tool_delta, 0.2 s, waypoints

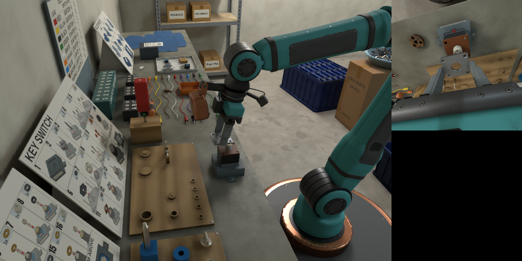R 69 480 726, -21 98 -3, 16 0 -99, 55. Camera 596, -1 54 84, 100 1 0

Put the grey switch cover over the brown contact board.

R521509495499501500490
